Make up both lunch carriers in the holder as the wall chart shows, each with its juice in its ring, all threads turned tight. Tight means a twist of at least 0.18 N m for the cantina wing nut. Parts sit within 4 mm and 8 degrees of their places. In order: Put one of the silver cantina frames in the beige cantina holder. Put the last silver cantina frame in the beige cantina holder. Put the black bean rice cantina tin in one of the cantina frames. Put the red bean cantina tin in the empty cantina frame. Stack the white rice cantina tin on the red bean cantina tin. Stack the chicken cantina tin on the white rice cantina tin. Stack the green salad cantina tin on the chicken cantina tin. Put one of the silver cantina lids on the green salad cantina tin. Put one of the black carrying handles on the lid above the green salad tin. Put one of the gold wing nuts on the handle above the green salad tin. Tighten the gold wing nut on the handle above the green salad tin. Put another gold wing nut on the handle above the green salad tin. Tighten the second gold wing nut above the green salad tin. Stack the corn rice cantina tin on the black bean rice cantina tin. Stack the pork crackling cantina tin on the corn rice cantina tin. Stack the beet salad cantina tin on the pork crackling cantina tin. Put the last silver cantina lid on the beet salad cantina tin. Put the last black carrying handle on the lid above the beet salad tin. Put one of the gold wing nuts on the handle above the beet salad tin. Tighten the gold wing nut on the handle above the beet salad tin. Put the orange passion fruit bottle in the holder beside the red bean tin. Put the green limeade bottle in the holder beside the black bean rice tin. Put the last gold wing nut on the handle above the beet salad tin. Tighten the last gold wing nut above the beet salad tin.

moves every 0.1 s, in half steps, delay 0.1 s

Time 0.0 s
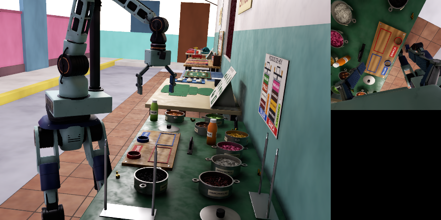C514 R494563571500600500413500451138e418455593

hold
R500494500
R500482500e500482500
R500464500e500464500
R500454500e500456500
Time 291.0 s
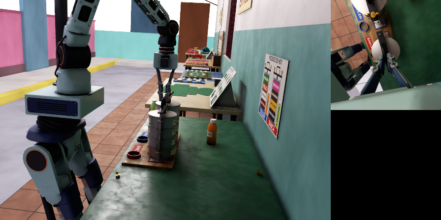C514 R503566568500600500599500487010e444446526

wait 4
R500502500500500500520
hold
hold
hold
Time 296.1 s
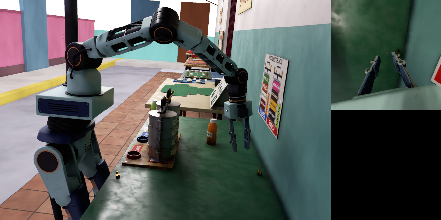C514 R588609541518598499596483522040e503500515

R578554473497490495500
R565544476499492498500
R547530482499494498500
R529518490
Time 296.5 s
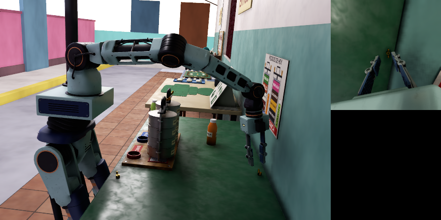C514 R602619536518598499594483528040e509518521

R515506497
hold
hold
hold
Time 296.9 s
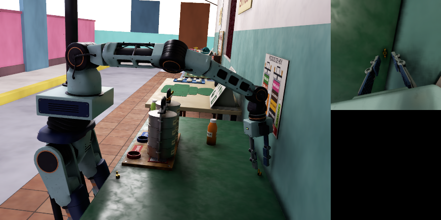C514 R603620536519598498594482529040e510520522

hold
R500500498
hold
hold
hold
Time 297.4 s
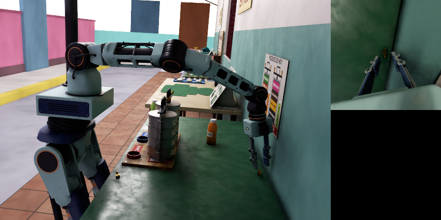C514 R603620535519598498594482528040e509520522

R501514504500504500500
R501526506502510500500
R501532506502510500500
R502526500500506498500
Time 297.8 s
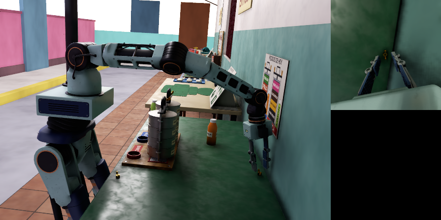C514 R604624536519598498596482523040e510523524

R500522500500504498500
R500516500
hold
R500502500
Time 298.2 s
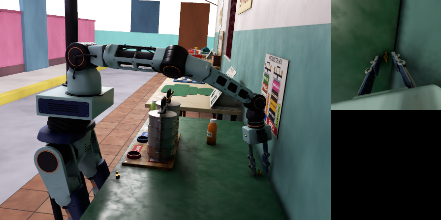C514 R604628536520598498596481522040e510525524

R500500500500500500460
hold
hold
hold
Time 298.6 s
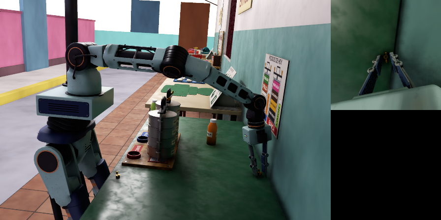C514 R604628536520598498596481522016e510525524

hold
hold
hold
hold
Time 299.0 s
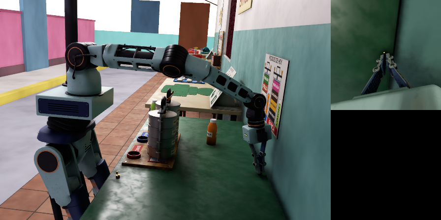C514 R604627536520598498596481522004e510525524

R500508500500500502534
hold
hold
hold
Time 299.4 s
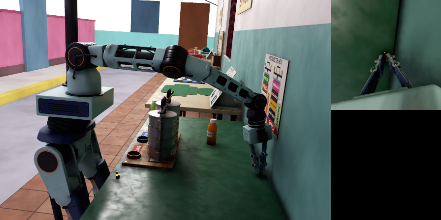C514 R604627536519598498596481521029e511525525

hold
R500502500
R500488500
R500466500
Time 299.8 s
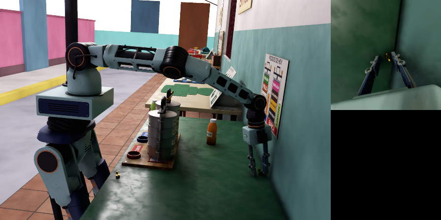C514 R604626536519598498596482522040e510525525

R500456500e495474486
R500464500
R500480500
hold
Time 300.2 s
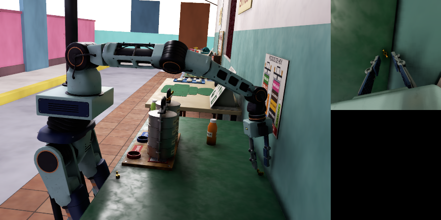C514 R604620536519598498596481522040e510520523

R500498500
hold
hold
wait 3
R500502500500492500500
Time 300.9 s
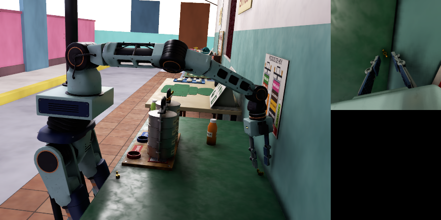C514 R604620536519598498596482522040e510520523

R500506500498486500500
R502508500496482499500
R501510502496480501500
R501508502496480501500
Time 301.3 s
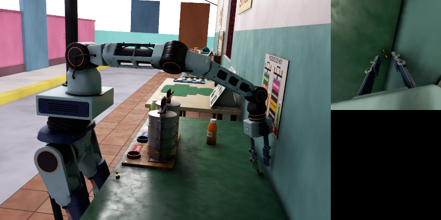C514 R604621536519598498592482534040e510522523

R502508500496480499500
R502508500496480499500
R500510500496480501500
R501510502496480501500
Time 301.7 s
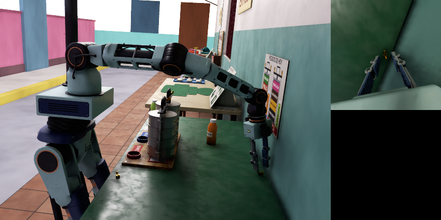C514 R604623537519598498586484549040e510524524

R501510502498482500500
R500512500498486500500
R500514498498490500500
R500516500
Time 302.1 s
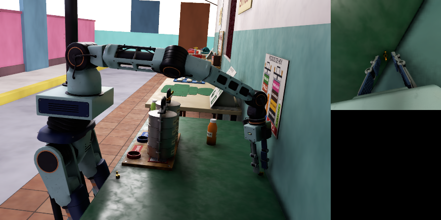C514 R604626537519598498580485558040e510526524

R500516500
R500510500
hold
hold
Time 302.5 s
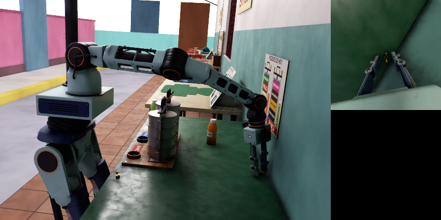C514 R604628537520598498580485558040e510527524

R500500500500500500460
hold
hold
hold
hold
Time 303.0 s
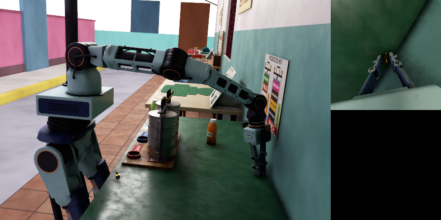C514 R604628537520598498580485558014e510527524

hold
hold
hold
R500474500498500501500
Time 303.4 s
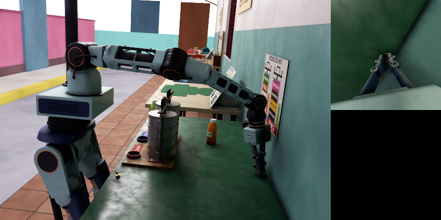C514 R604628537520598498580485558014e510527524

R498446501497500503500
R484426508497500503500
R463424518499502506500e485428476
R439430531499502506500e476416470
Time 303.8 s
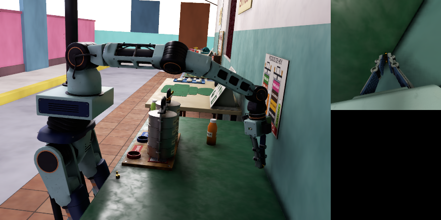C514 R602616538518598496580487558014e509515522

R422438541499500506500
R411444545497500505500
R411444545499502506500
R411444545498502508500
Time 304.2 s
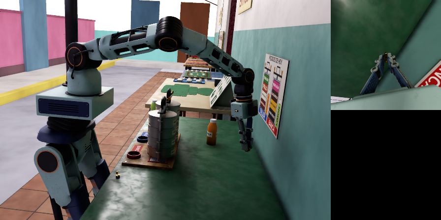C514 R585603547516599494581490558014e501494518

R413444545498502508500e467432502
R411444545498502508500e464434504
R411444545499502506500e461434509
R413444545499502506500e460436513
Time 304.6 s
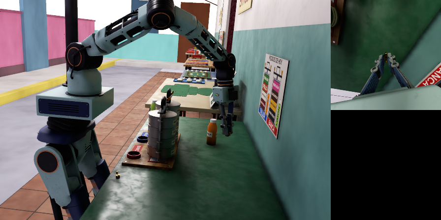C514 R566591556513599492582494557014e493478519

R413444547498502508500e461440517
R413444545496502507500e458442519
R411444545
R413442545499500506500
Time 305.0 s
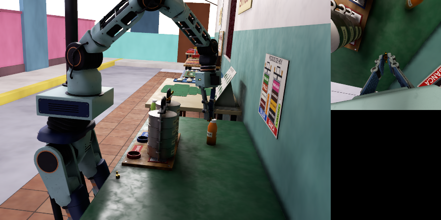C514 R547579566510599490583497556014e482464523

R415440546499502506500
R417438546
R417440546
R413446547e438456520
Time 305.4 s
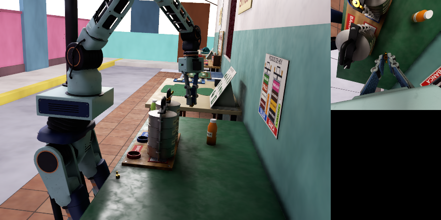C514 R529566576508599489583499555014e469452529

R411454547
R418466544501502502500
R429478539
R452496528
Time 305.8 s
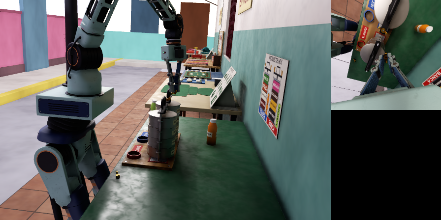C514 R509557586508599489584499554014e456444534

R474506516
R490508508
hold
hold
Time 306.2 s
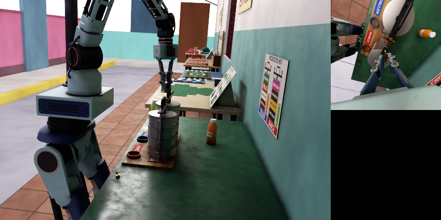C514 R505558588507599489584500554013e455443535

hold
hold
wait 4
R499496498507500489500
R497494493513500480500e430478494
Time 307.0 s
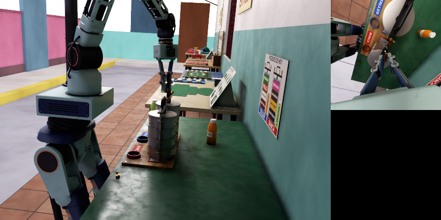C514 R505558588510599491584496554013e452442535

R494494490513500480500e441486482
R499498496507500489500e473496483
hold
hold
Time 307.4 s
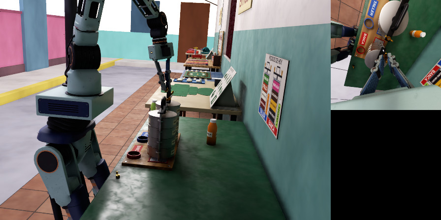C514 R505557587519598497583485554014e444440533

hold
hold
hold
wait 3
R499514498500500498500
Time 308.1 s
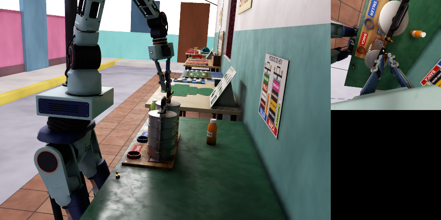C514 R505557587519598497583486554014e444440533

R499530498501500496500
R498534500503500497500
R498530500503500497500
R499522498503500497500
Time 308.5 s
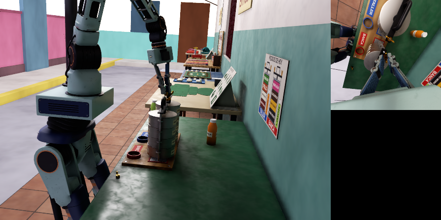C514 R504563586521598498583483554013e445440536

R500516500
R500512500
R502510500
R500506500
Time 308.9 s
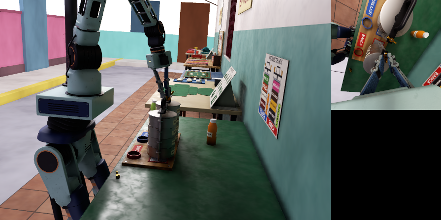C514 R504566586522598499582482554014e446440538

hold
hold
R500506500500500500500
R500510500
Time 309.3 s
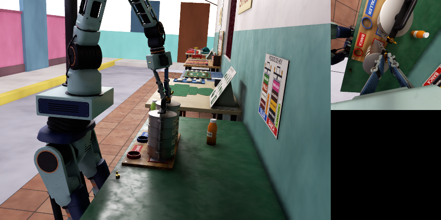C514 R504567586523597499582481554013e446440538

R500514500
R500516500
R500518500
R500518500500500502510
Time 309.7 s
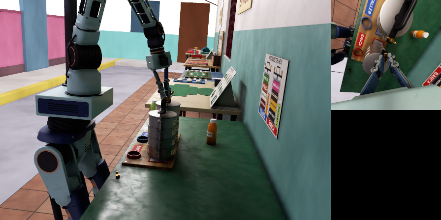C514 R504567586523597499582481554013e446440539

hold
hold
hold
R500498500501500502500
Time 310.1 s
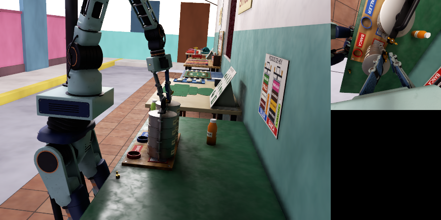C514 R504569586523597499582482554024e448440539

R504502501501502513500
R504504501501502523500
R506506501501502529500
R506506501501500529500
